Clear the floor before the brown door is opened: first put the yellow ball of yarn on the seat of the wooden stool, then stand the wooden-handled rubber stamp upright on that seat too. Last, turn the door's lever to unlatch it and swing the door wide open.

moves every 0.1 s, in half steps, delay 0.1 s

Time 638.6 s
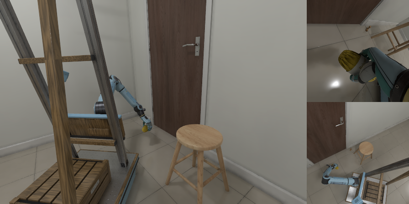C518 R477686608487599497591511459058t515510624i521583626m504583625r488583622l472581609e399556612

R568418412499504504500
R568418412498506506500r500497499
R567418410
R567416410499504504500
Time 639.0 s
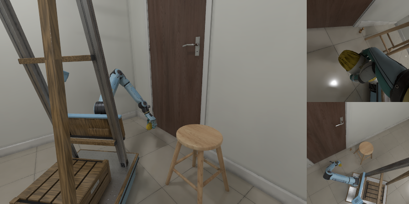C518 R489672593484599497589513456056t515511624i521583626m504583625r488582622l472581609e413541605

R565416409501504502500
R565416409501504502500t499515498i500491499m500495500r500497500l500499500
R563418407499504502500
R563418407499504502500
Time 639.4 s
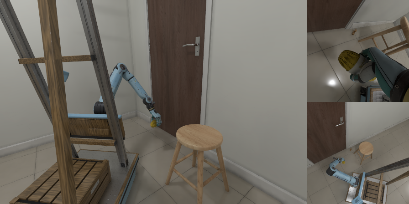C518 R500658577482598498588515454055t515512624i521582626m504582625r488582621l472580609e425528593

R563418407
R562418405
R560420404501502498500
R561422402
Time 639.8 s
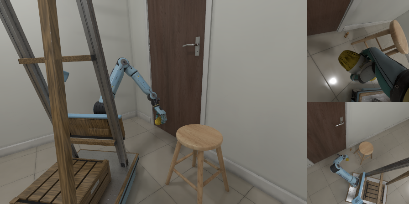C518 R511644561481598498587516453054t514513624i521581625m504581625r487581621l472580609e433517580

R559424402501502498500
R559426400501502496500
R560430398t501513499r500497500l500499500
R559432393501502496500
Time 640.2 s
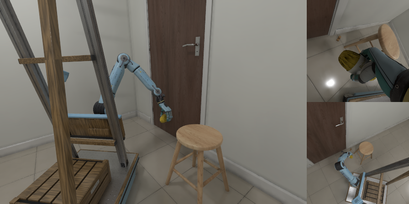C518 R522631544482598499586515452053t514513624i521581625m504581625r487581621l472580609e439509567

R559436391501502496500
R557438391500504494500t501512499i499494500
R560444389500504492500t500511499m500498500
R558448387
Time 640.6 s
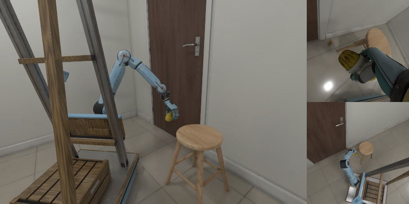C518 R533620525484599500586514451053t515513624i521581625m504581625r487581622l472579609e444504553

R559452385500502494500t500510499
R557456383500502492500
R558464381500502492500
R558470379500502492500
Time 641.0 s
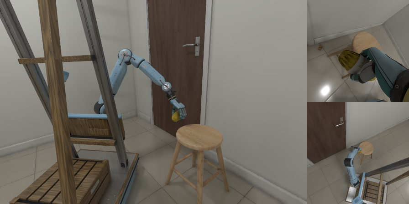C518 R543612506488599499586510449053t515513624i521581626m504581625r487580622l472579609e451502541

R560482379500502494500
R558492381500502492500
R553510390
R543526406500500494500
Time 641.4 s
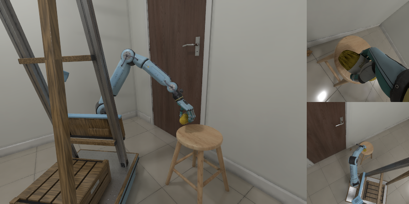C518 R554609485492600500585507448053t515513624i521581626m504581625r487580622l472579609e459503527

R528538439
R512540470
R504528493
hold
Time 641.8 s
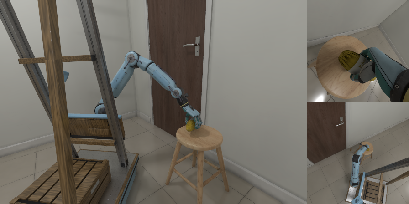C518 R560615472494600500586505448053t515513624i521581626m504581625r487580622l472579609e467508518

hold
hold
R498496499t499511499i500494499
hold
hold
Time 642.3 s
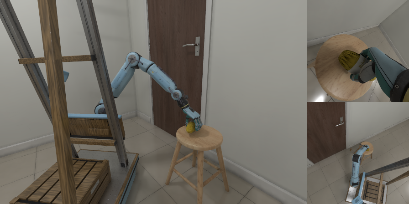C518 R560617472494600499585504448053t515513624i521581626m504581625r487580622l472579609e468508518

R496496499
hold
hold
hold
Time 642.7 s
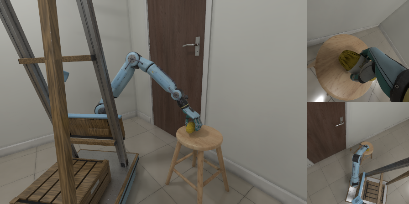C518 R560617472494600499586504448053t515513624i521581625m504581625r487581622l472579609e468508518

hold
R500498500
R500502500
R498504499
R498506499
R498504499
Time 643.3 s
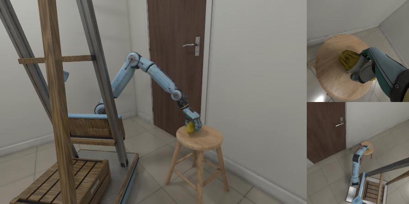C518 R560617472494600499586504448053t515513624i521581625m504581625r487581622l472579609e468509518

R498506499
R498504499
R498506499
R498506499
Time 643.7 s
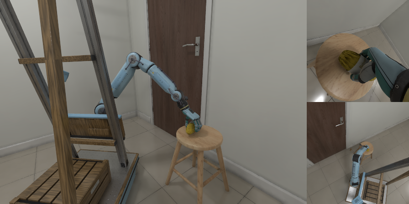C518 R560619472494600499585504448053t515513624i521581625m504581625r487581622l472579609e469509518

R498506499
R498496499
Rt501509499i501496500
hold
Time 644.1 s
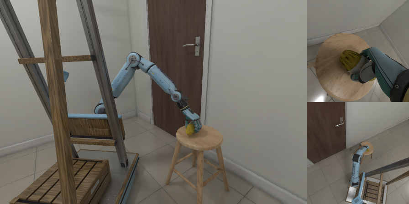C518 R560619472494600499586505448052t514513624i521580625m504580625r487581622l472579609e469509518

Ri500496500
hold
Rt499509499
Rt499507500i500496500r500498500
Rt500502500i500499500m500499500r500499500
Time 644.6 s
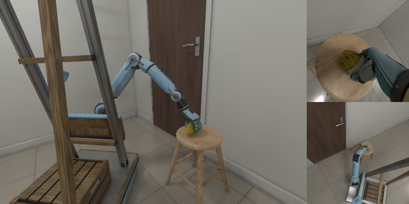C518 R560619472494600499586504448053t515513624i521581625m504580625r487581622l472579609e469509518

Rt501500500i500501500m500501500r500501500
Rt501500500l500501500
Rt500500499i500501500m500501500r500501500l500502500
Rt499500500i500501500m500501500r500501500
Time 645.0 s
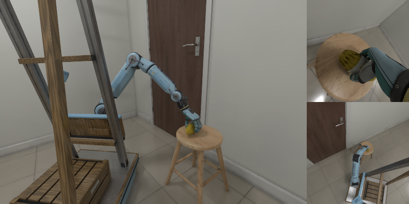C518 R560619472494600499586504448056t516511624i521582625m504582626r487582622l472580609e469509518

Rt499498500i500503500m500504500r500503500l500504500
Rt499494500i500507500m500508500r500506500l500509500
Rt500490500i500509500m500509500r500509500l500511499
Rt500490500i500510500m500510500r500511500l501509498
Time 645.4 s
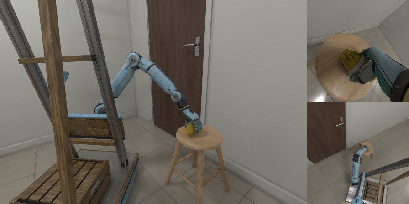C518 R560619472494600499585504448066t515506624i521588625m504587626r487587622l472588609e469509518

Rt500493500l500507497
Rl500505498
R500496500
R500484500t500497500i500504500m500504500r500504500l500505498
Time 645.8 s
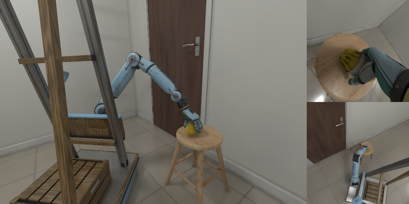C518 R560619472494600499586504448083t515498624i521595625m504595626r487596622l472595607e469509518

R500470500t500493500i500507500m500507500r500507500l500506497
R502448501t500492499i500505500m500508499r500508500l500506497
R505432503i500504499
R516414517498498499500m500503500
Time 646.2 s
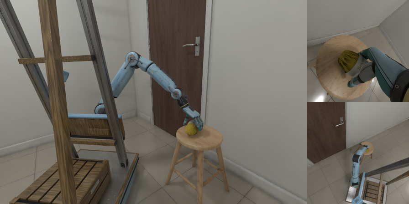C518 R560614472494600499586504448096t515490624i521602625m504603625r487604622l472602604e467508518

R530412537496496499500t500505501i500498500m500497500r501499500l500498501
R549434566495492497500t500509501i500493501m500493500r501495500l500495502
R562468588495490497500t500511501i500490501m500490500r500492500l500493503
R568508603495488497500t500511500i500489500m500490500r500490500l500495503
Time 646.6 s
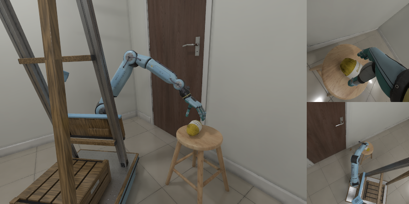C518 R566601480496600497587502451088t515496624i521598625m504599625r488601622l472599605e463506523

R568530604495488497500t500511500i500489500m500490500r500489500l500496502
R565550602495488497500t500511500i500490500m500489500r500489500l500494503
R562560597497490495500t500505500i500490500m500489500r500489500l500492502
R559572592497492495500t500504500i500496500m500495500r500495500l501490502
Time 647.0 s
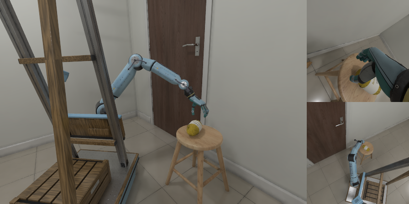C518 R578606498497600493590499457061t515509625i521585626m504586625r488587622l472592608e470512533

R553580588t500503500i500496500m500495500r500496500
R547590582499496496500t500503500r500496500l500495500
R542596575t500499500i500499500m501500500
R538604570502498494500t500504500i500497500m500499500
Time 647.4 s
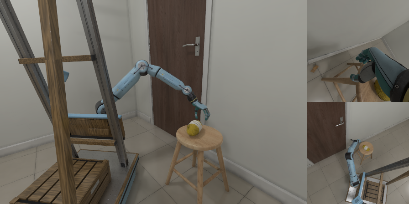C518 R588621513500600492592497460052t515512625i521579626m504580625r488581622l473582609e478524543

R531610564t500501500i500500499
R526614558503500495500t500502500i500499500
R520618551505502495500i500501500
R517620546508504494500
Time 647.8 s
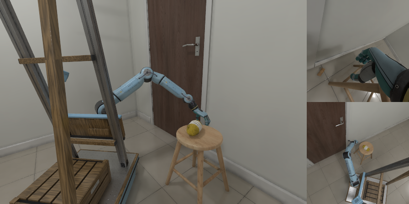C518 R594641524502600493592495460050t515514625i521579625m504579625r488580622l472582609e486538552

R512622540508504494500
R509624536508504492500
R506626531508504492500
R505626528510504492500
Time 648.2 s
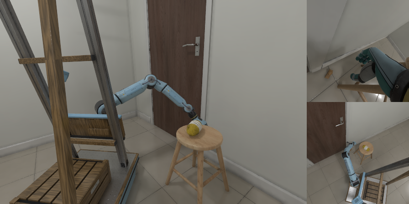C518 R596663532506600498591494458050t515514625i521579625m504579625r488580622l472582609e492554557

R503626528510504492500
R504628526510502492500
R504628526510502492500
R505618522510502492500
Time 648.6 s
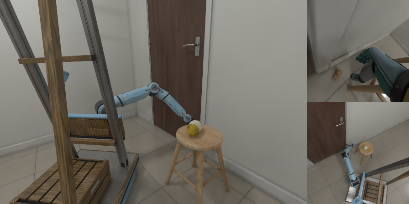C518 R597686537510599504589493456050t515514625i521579625m504579625r488580622l472582609e496571560

R504604517508502494500
R505580514
R504558507502500499500
R503530505
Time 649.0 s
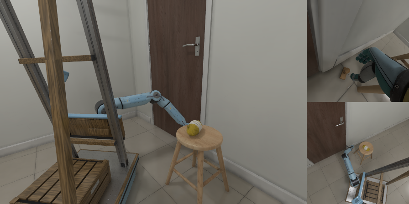C518 R598704540513599507589492455050t515514625i521579625m504579625r488580622l472582609e499587560

hold
R500500500
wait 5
R502496501
hold
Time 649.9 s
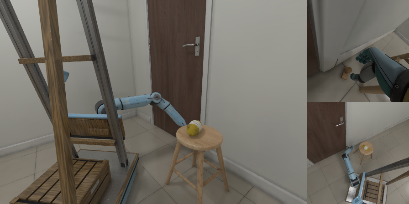C518 R599707540513599508589492455050t515514625i521579625m504579625r488580622l472582609e499592559

hold
hold
R501510498
R502526499
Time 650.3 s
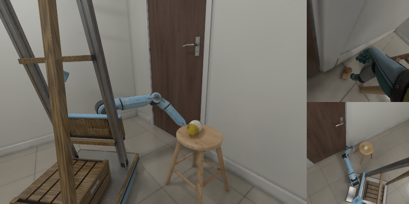C518 R599707540513599508589492455050t515514625i521579625m504579625r488580622l472582609e499592559

R504550499
R506562500
R506560502
R506552502t500502500i500498500m500498500r500498500l500498500
